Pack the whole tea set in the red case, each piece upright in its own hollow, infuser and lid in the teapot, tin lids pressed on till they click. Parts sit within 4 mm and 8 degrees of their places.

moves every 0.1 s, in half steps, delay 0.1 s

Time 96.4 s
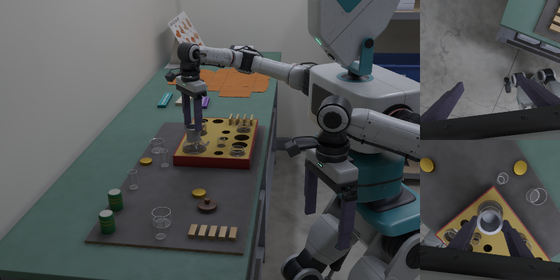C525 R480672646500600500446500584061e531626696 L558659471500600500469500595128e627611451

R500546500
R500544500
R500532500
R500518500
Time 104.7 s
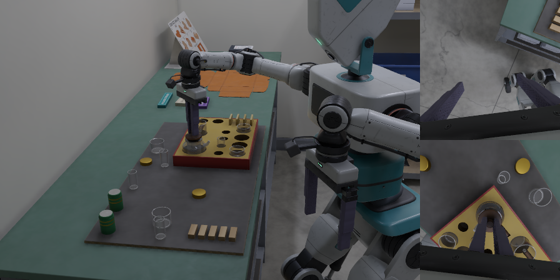C525 R480677646500600500446500584015e532627697 L558659471500600500469500595128e627611451

R500510500
hold
hold
hold
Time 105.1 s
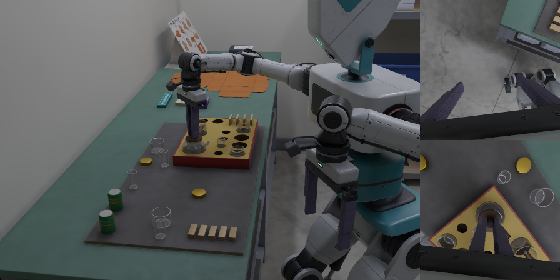C525 R480678646500600500446500584015e532628697 L558659471500600500469500595128e627611451

R500502500500500500510
R500502500500500500508
hold
hold
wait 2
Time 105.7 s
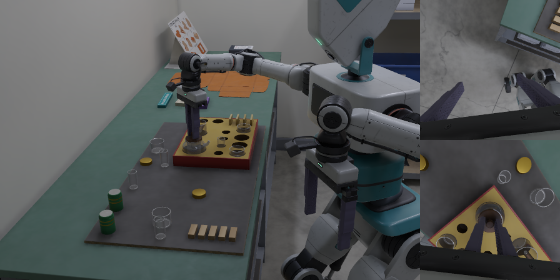C525 R480678646500600500446500584023e532628697 L558659471500600500469500595128e627611451

R500486500
R500464500
R512446500
R532438499
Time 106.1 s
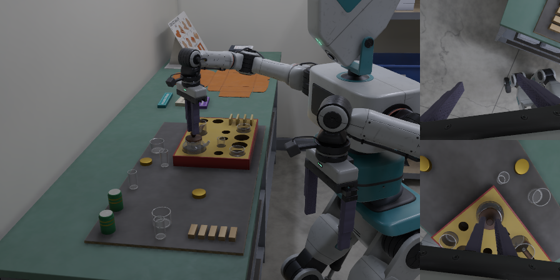C525 R481671646500600500446500584023e532626697 L558659471500600500469500595128e627611451

R546442497
R546452497
R532470499
R514488500
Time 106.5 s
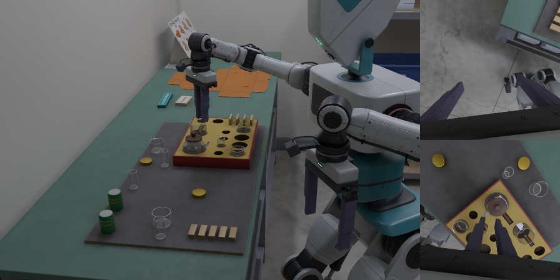C525 R490660645499600500446499584023e534624698 L558659471500600500469500595128e627611451

hold
hold
hold
B500500498
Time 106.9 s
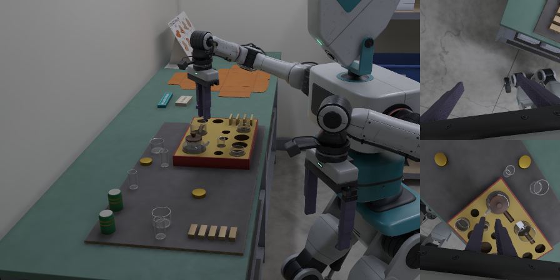C525 R490660645500600500446500584023e534623698 L558659471500600500469500595128e627611451

B500500494
B500500487
B500500480
R501500502 B500500473
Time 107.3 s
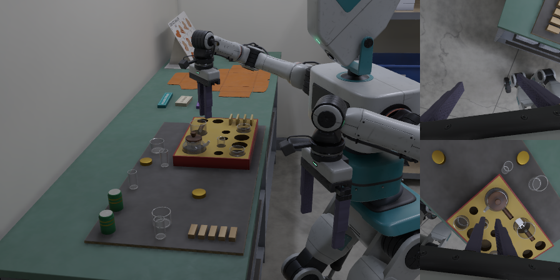C525 R493660650500600500449500586023e538623701 L553659473500600500473500596128e622611450

L498500501 B500500466
B500500460
B500500454
B500500449
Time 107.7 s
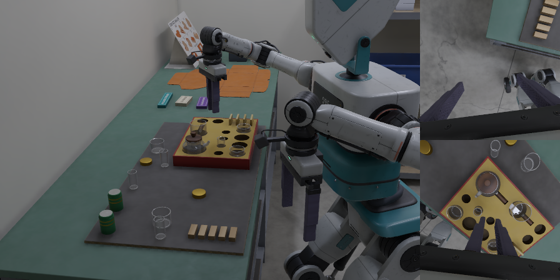C525 R503660667500600500462500592023e553623710 L538659484500600500487500599128e605611451

R501500502 B500500444
B500500439
L498500501 B500500434
B500500430
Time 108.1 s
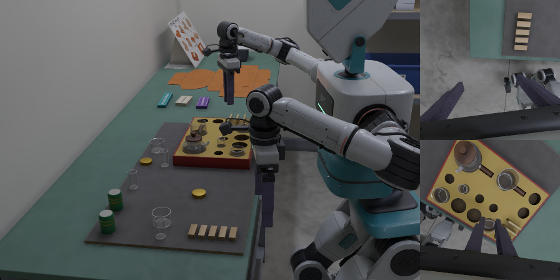C525 R521660688500600500481500598023e577624720 L519659501500600500507500600128e579611455

B500500427
B500500425
B500500422
B500500420
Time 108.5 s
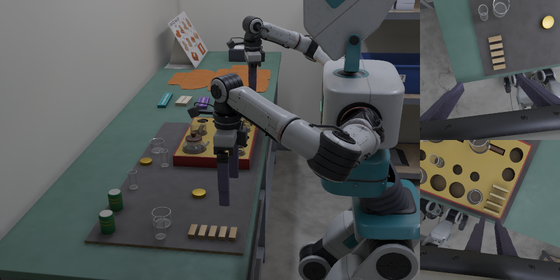C525 R544660705500600500502500600023e610624725 L503659523500600500527500596128e549611468

B500500419
B500500419
B500500418
B500500419
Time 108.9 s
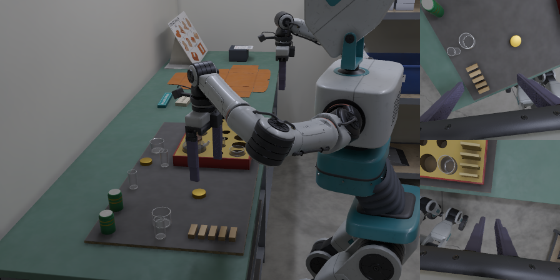C525 R580660721500600500530500595023e645624722 L489659558500600500553500585128e521610488

B500500420
R502500499 B500500422
B500500425
B500500428
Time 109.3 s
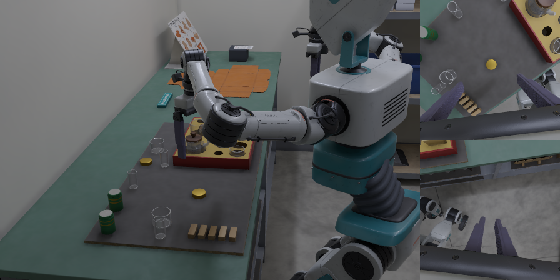C525 R610660725500600500549500587023e677624711 L486659585500600500570500571128e500610514

B500500431
B500500434
B500500439
R498500501 B500500444
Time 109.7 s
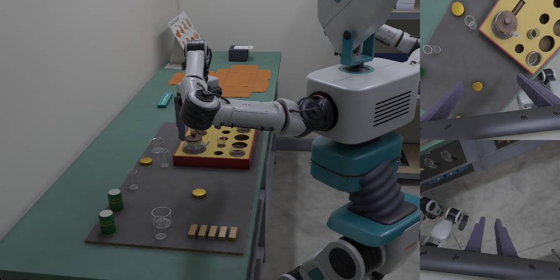C525 R638660724500600500566500575023e701624696 L489659612500600500583500555128e488610540

B500500449
B500500455
B500500461
L501500497 B500500467
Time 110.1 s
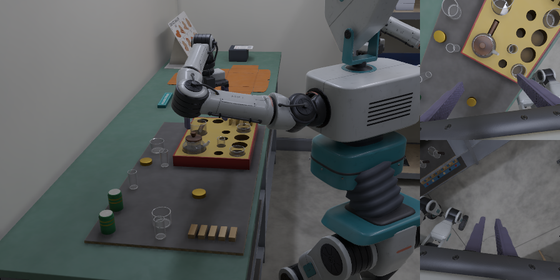C525 R658660719500600500576500565023e716624683 L494659630500600500590500543128e482610559

B500500473
B500500480
R498500501 B500500487
L499500498
